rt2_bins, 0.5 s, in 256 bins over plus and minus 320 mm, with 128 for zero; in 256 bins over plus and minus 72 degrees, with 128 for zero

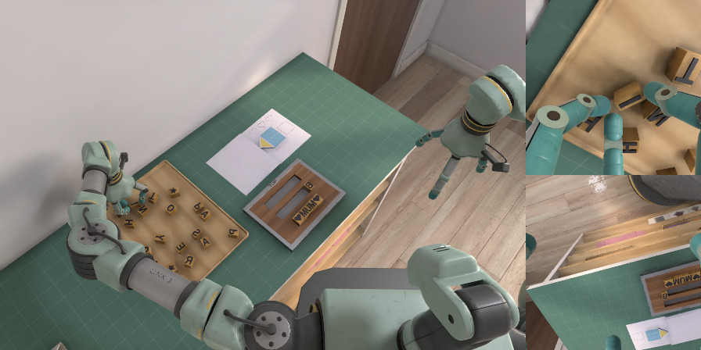R 423 -179 307, 0 0 -100, 0 100 0, 142, tips 0 -82 147, 71 41 147, -71 41 147. L 461 627 34, 0 0 -100, 44 -90 0, 26, tips 0 40 147, 10 -6 146, -10 -6 147. Base. Camera -81 235 1046, 54 0 -84, 1 -100 1

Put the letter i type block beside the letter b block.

0 128 128 128 128 128 128 0 128 128 128 128 128 128 128 128 128 128 128 127 128 128 128 211 128 127 128 128 129 128 129 128 128 128 128 128
